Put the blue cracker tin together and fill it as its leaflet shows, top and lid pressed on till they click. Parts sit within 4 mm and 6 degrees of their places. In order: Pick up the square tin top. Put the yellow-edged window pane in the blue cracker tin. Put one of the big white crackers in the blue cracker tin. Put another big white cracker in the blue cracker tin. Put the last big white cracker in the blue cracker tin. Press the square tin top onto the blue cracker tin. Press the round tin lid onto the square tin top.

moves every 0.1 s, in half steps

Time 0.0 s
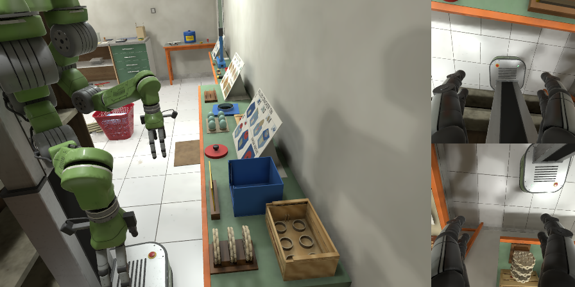C530 R440627343500600500482500598126t518426647i518574647m482574647r482426647e390581398 L437627470500600500517500401126t518574647i518426647m482426647r482574647e367584496

Lt500499500i500501500m500501500r500499500
L510506512500490500500t500498501i500502501m500502501r500498501
L528518528500476500500t500487504i500520505m500520505r500480505
R498498502 L543528551500460500500t500498500i500503500m500503500r500497500
R498498502 L551532571500446500500t500489503i500518504m500518504r500482504
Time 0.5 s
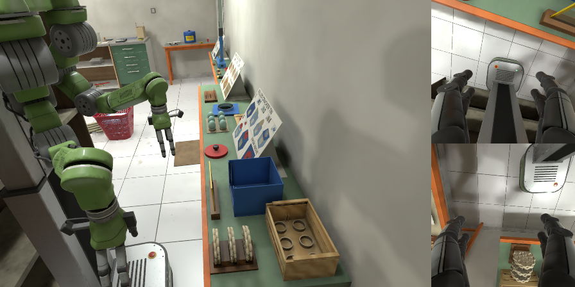C530 R440627343500600500482500598126t518426647i518574647m482574647r482426647e390581398 L444631477500600500537500407115t518567649i518436649m482436649r482564649e370586495

L549530587500440498500t500473502i500539501m500540501r500460501
L540528597502438498500t500498500i500503500m500503500r500497500
L528522600502436498500t500512496i500483495m500482495r500517495
L518516602502436500500
L510510604502436500500
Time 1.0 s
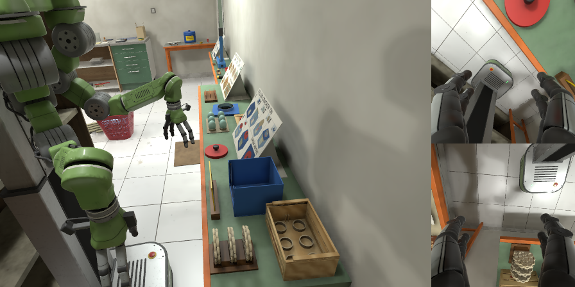C530 R440627343500600500482500598126t518426647i518574647m482574647r482426647e390581398 L452637502499600499580500441119t518569647i518434648m482433648r482566648e377591494

L502506606502436498500m500494498r500507498
L494504606502438498500
L486500604502438500500
L482498604502436500500i500499500
L476496604502436500500
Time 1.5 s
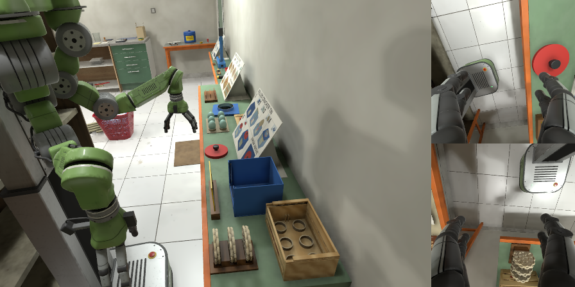C530 R440627343499600500482500598126t518426647i518574647m482574647r482426647e390581398 L450638529500600499600500493124t518570647i518430647m482430647r482570647e382593497

L472496602502436500500
L468494600502438500500
L464492597502438502500
L460492597502436502500
L458492597502436500500
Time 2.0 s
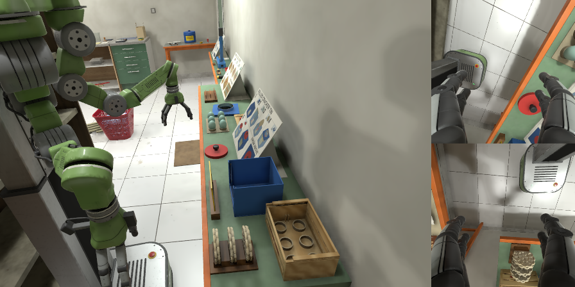C530 R440627343499600500482500598126t518426647i518574647m482574647r482426647e390581398 L442637554500600499588500547124t518570647i518430647m482430647r482570647e386593504

L456492595502438500500
L454492595502438500500
L455492593502438502500
L453494591502438502500
L451496591502438500500
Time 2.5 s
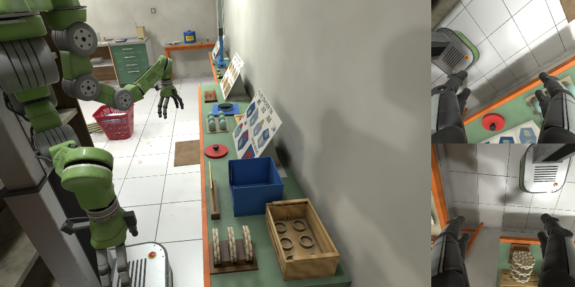C530 R440627343499600500482500598126t518426647i518574647m482574647r482426647e390581398 L431635578500600499550501587124t518570647i518430647m482430647r482570647e389592516

L449498589502436500500
L447500589502436500500
L447504589502438500500
L447508589502438500500
L449514587502440502500
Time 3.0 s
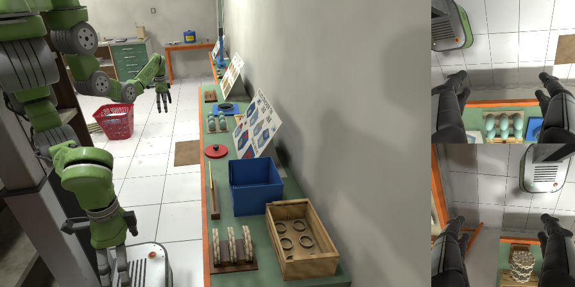C530 R440627343499600500482500598126t518426647i518574647m482574647r482426647e390581398 L418637602500600499496501600124t518570647i518430647m482430647r482570647e390590531

L453520583502442502500
L463524569502452500500
L473524550502464500500
L486516528502480500500
L494506510504492500500
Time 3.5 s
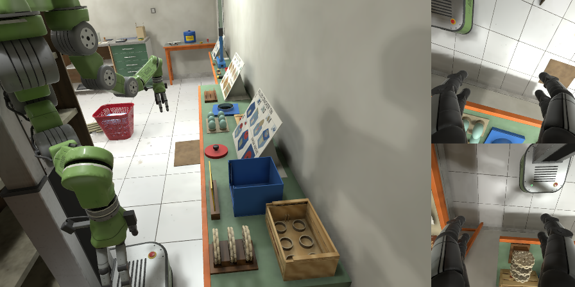C530 R440627343499600500482500598126t518426647i518574647m482574647r482426647e390581398 L411642616500600499464501593124t518570647i518430647m482430647r482570647e389588543

hold
hold
hold
hold
hold
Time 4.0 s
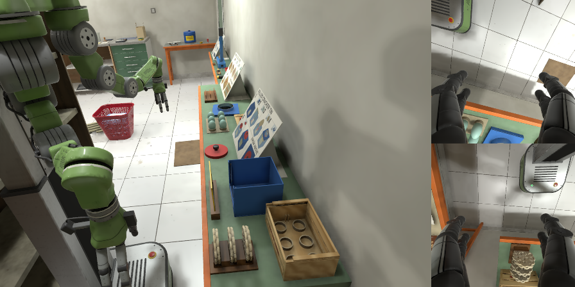C530 R440627343499600500482500598126t518426647i518574647m482574647r482426647e390581398 L411642616500600500463500593124t518570647i518430647m482430647r482570647e389588542

L500498496
hold
hold
hold
B500501499
L498498498 B503506496
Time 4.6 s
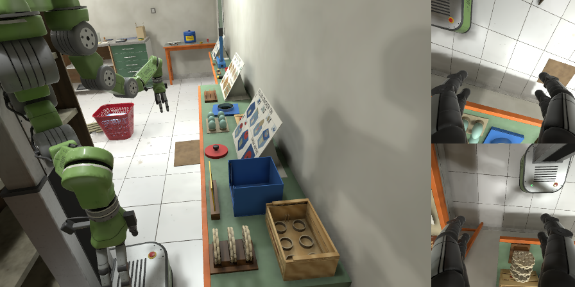C530 R440627343499600500482500598126t518426647i518574647m482574647r482426647e390581398 L411642616500600500464500593124t518570647i518430647m482430647r482570647e389588542

B507514489
B513525481
B518534474
L502506508498500500500 B523543468
B527549463
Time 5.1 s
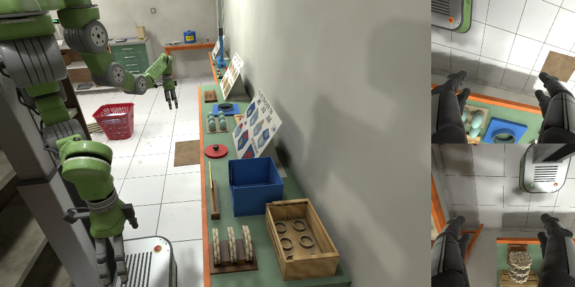C530 R437627351500600500489499599126t518426647i518574647m482574647r482426647e391581411 L428642625500600500470500595124t518570647i518430647m482430647r482570647e401588555

L502504504 B530554459
B531557456
B532558455
L500496496 B532558455
B531556457
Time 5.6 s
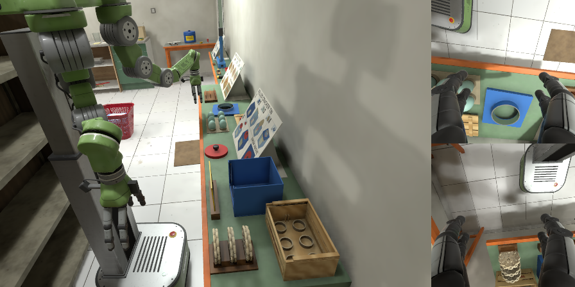C530 R435627373500600500505500600126t518426647i518574647m482574647r482426647e398581438 L467643645500600500485500599124t518570647i518430647m482430647r482570647e429588578

B528552459
B525546464
B521539469
B516531476
B511522484
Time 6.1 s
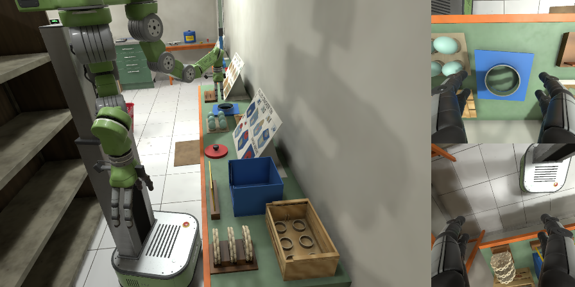C530 R435627389499600500517500599126t518426647i518574647m482574647r482426647e406581457 L501643655500600500498500600124t518570647i518430647m482430647r482570647e454588593

B506512492
hold
hold
hold
hold
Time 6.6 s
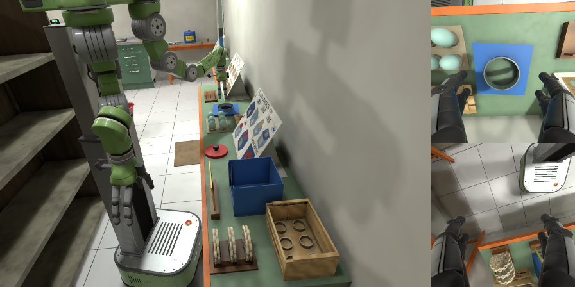C530 R434627390500600500518500598126t518426647i518574647m482574647r482426647e407581460 L504642655500600500499500600124t518570647i518430647m482430647r482570647e457588595

hold
hold
L506506498
L512512494500502500500
L518530492
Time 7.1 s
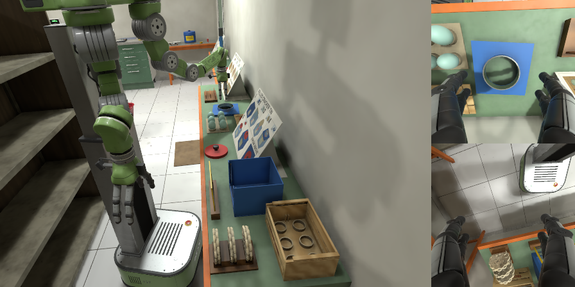C530 R435627391499600500518500598126t518426647i518574647m482574647r482426647e407581460 L506644655500600499499501600124t518570647i518430647m482430647r482570647e458588595

L518544492500504500500
L510546494
L504534498
L498520500502500498500
hold
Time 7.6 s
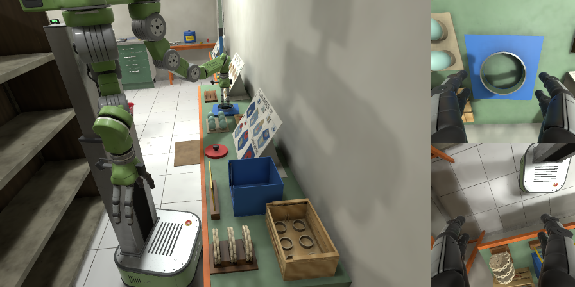C530 R435627391499600500518500598126t518426647i518574647m482574647r482426647e407581460 L509654655499600499501501600124t518570647i518430647m482430647r482570647e460589595

hold
hold
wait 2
L498498498
hold
hold
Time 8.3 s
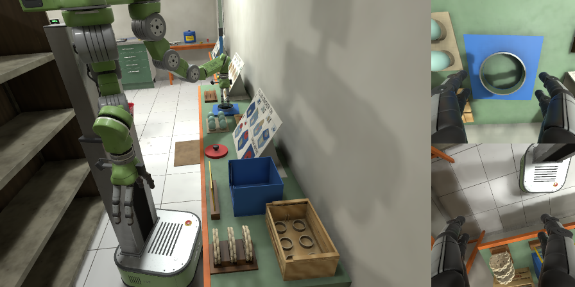C530 R435627390499600500518500598126t518426647i518574647m482574647r482426647e407581460 L508654655500600500501500600124t518570647i518430647m482430647r482570647e459590595

L498516498
L500534498t500497500i500503500m500502500r500497500
L500544498t500495501i500507502m500506502r500493502
L500542498t500483503i500525504m500525504r500475504
L498538498t500498500i500501500m500501500r500499500
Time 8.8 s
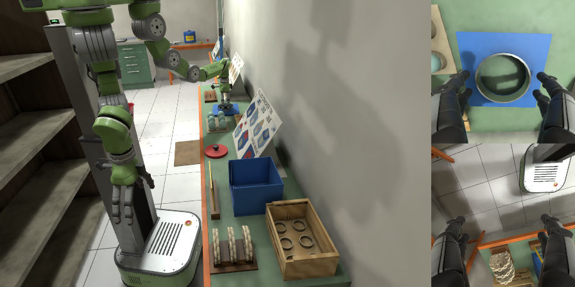C530 R435627390500600500518500598126t518426647i518574647m482574647r482426647e407581460 L509662654500600500501500600110t518564648i518438648m482437649r482562649e460590595

L498528498t500488502i500519502m500519502r500481502
L496516498t500487501i500524501m500523501r500476501
Lt500505499i500493498m500493498r500508498
Lt500509497i500489497m500488497r500511497
Lt500498499i500499499m500499499r500500499
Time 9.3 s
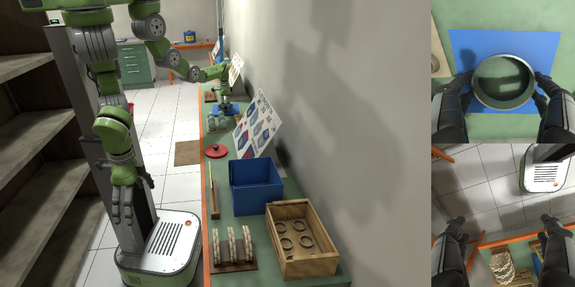C530 R435627390500600500518500598126t518426647i518574647m482574647r482426647e407581460 L509666654500600500501500600107t518563648i518439648m482439648r482562648e460590596

Lt500478500i500528501m500527501r500472501
Lt500461498i500552496m500552496r500448496
Lt500500499i500497499m500496499r500503499
Lt500486500i500519500m500518500r500482500
Lt500471498i500541496m500540496r500460496
Lt500461495i500556491m500555491r500446491
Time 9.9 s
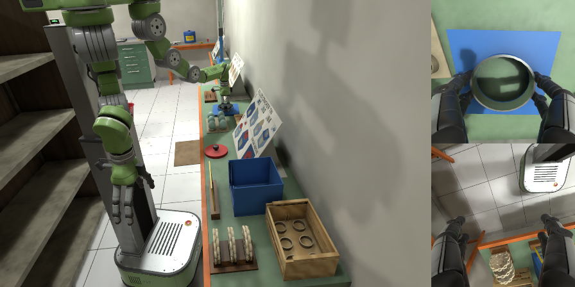C530 R435627390499600500518500598126t518426647i518574647m482574647r482426647e407581460 L509666654500600500501500600097t519556647i518443648m482443648r482556648e460591596

hold
hold
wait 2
R516508480500512500500t500503500i500498500m500498500r500502500e508512478 L498472500i500554491m500553491r500449491
R543516465500524500500t500508500i500492500m500492500r500508500e519518456 L498442500500498500500t499464496i500552492m500551492r500450492
R575518465500538500500t500512500i500488500m500488500r500512500e527506448 L500412498500494500500t499465496i500550493m500550493r500452493e498494498
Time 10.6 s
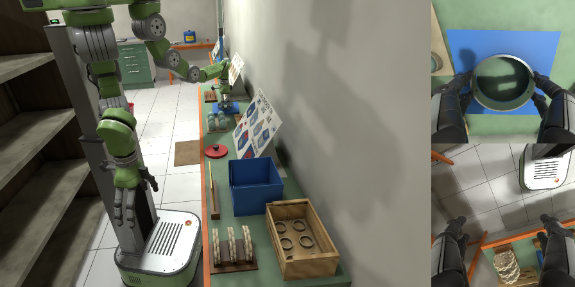C530 R439628387499600500526500597125t518430647i518571647m482571647r482429647e409583455 L508661655500600500501500600096t519555647i518443648m482443648r482555648e460590595

R598514482500546498500t500511500i500489500m500489500r500511500 L500398490500492500500t499466497i500549494m500548494r500453494
R610506508500548498500t500508500i500489500m500489500r500511500 L498398470500484500500t499467497i500548494m500547494r500454494
R610500532500546498500t500506500i500489500m500489500r500511500 L499406448500476502500r500455494
R603498552500544498500t500504500i500489500m500489500r500511500e524498492 L497422426498466502500t499468497
R595496566500542498500t500505500i500489500m500489500r500511500 L497438412498460500500
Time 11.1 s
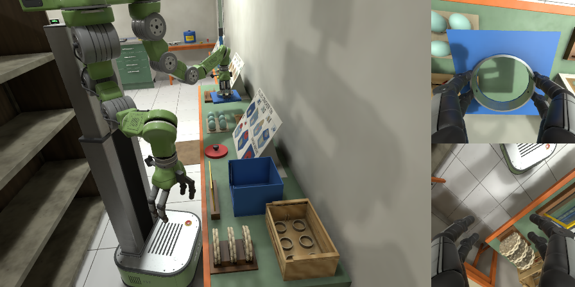C530 R465630391499600500562501579093t518444647i518553647m482553647r482447647e416581448 L509638645500600501483499599096t519555647i518443648m482443648r482555648e458591589

R587496575500540496500t500507500i500489500m500489500r500511500e518500506 L498454400498456500500e490506470
R579496585500538496500t500508500i500489500m500489500r500511500 L500464394498454502500
R571498593502536498500t500509500i500489500m500489500r500511500 L500474390498454500500
R562496599502536498500t500509500i500488500m500488500r500512500e512502514 L498482388498452500500i501547494r501456494
R554496605502536498500t500509500i500488500m500488500r500512500 L498488388496452502500
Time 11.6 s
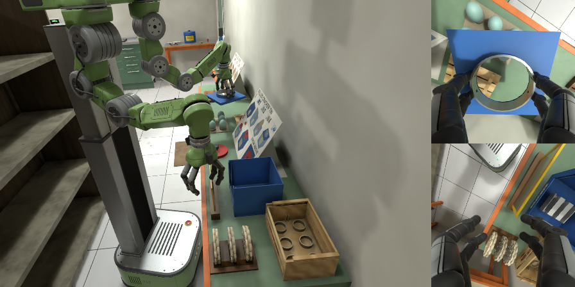C530 R486629412499600499584501554066t518455647i518537647m482537647r482463647e420580451 L508629619500600501446499584096t519555647i518443648m482443648r482555648e451594574

R546496609502534498500t500508500i500488500m500488500r500512500 L500492390496452502500
R536498613504532498500t500511500i500489500m500489500r500511500e504504518 L500494396498456500500
R528498614504532498500t500512499i500494499m500494499r500506499e502508518 L500496404498460500500m501546495r501456495
R520498618502532498500t500512499i500496499m500496499r500504499e500508518 L499496422498468500500
R514496618502532498500t500504499i500493498m500493498r500507498 L499496446498476500500
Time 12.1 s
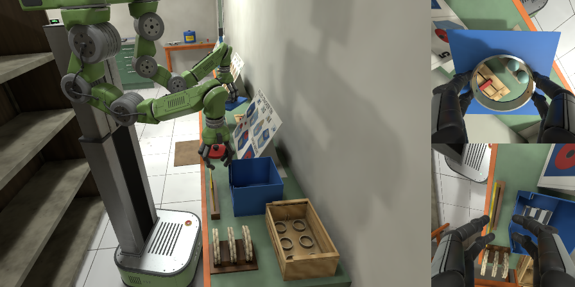C530 R496629441500600499596500527036t518472646i518523646m482523646r482477646e421580455 L509628594500600501419500559096t519555647i518443648m482443648r482555648e444593563

R504500620502530498500t500514495i500476491m500476491r500524491e496502518 L498500472498488500500
R494498620502530500500t500503500i500500501m500500501r500500501e494504516 L498500490
R486500616502528498500t500502501i500506502m500506502r500494502e492504516
R482500606504526498500t500498503e490506514
R481500582504522496500e488508510
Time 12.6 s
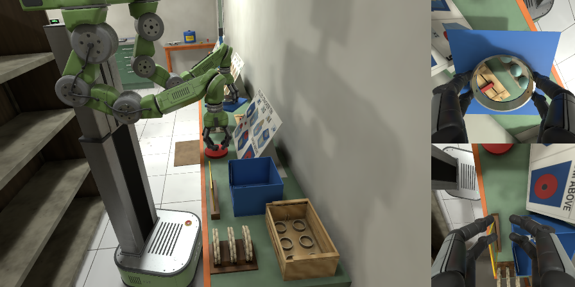C530 R495629470501600499600499501027t518477646i518520646m482520646r482480646e420581459 L509628591500600500416500554096t519555647i518443648m482443648r482555648e443593562

R483498558502516494500
R488498530
hold
hold
hold
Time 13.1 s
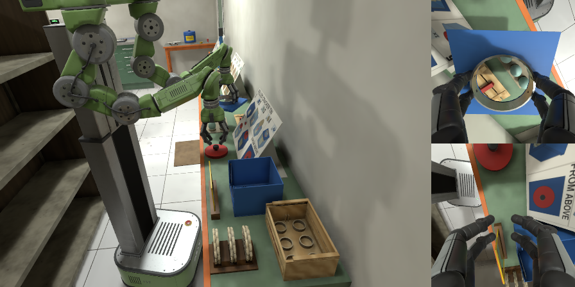C530 R493629478504600499600496494028t518478647i518522646m482522646r482478646e418582460 L509628590500600500416500554096t519555647i518443648m482443648r482555648e443593562

hold
hold
R496498498
hold
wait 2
B500497501
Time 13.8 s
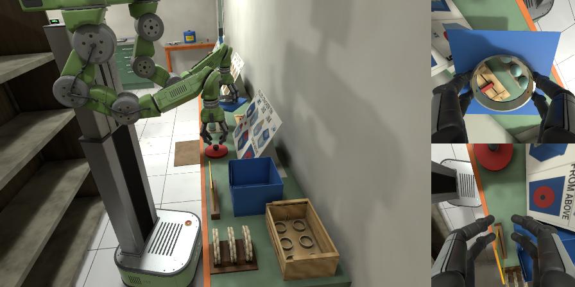C530 R493629478504600500600496494028t518478647i518522646m482522646r482478646e417582460 L509628590500600500416500554096t519555647i518443648m482443648r482555648e443593562

B499488504
B499475508
B499461513
B499450516
B498442518
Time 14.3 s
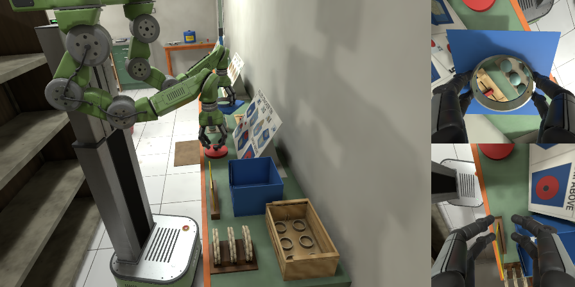C530 R491629468504600499600496498028t518478647i518522646m482522646r482478646e416582447 L503628581500600499414500552096t519555647i518443648m482443648r482555648e438593549

B498439520
L498498500500498500500 B499438521
B499441520
B499446517
B499456514
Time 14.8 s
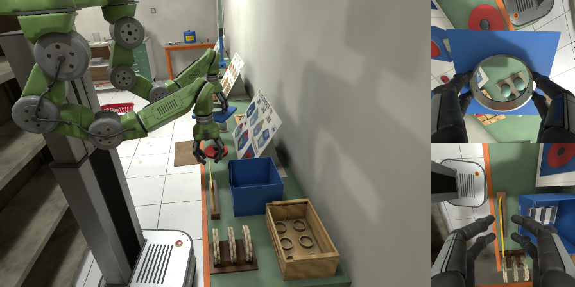C530 R488629443503600500600496505028t518478647i518522646m482522646r482478646e414582418 L492628557500600500411500545096t519555647i518443648m482443648r482555648e429593522

B499467511
B499480507
hold
hold
hold
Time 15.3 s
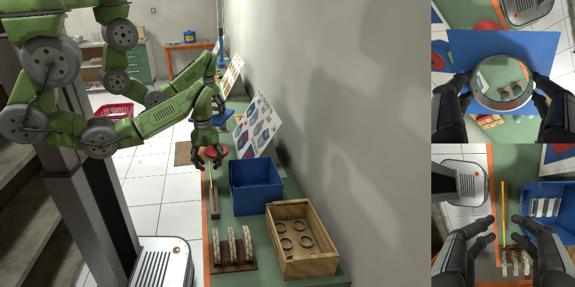C530 R487629436504600500600496507028t518478647i518522646m482522646r482478646e414582409 L489628549500600500410500543096t519555647i518443648m482443648r482555648e427593514

hold
hold
hold
hold
hold
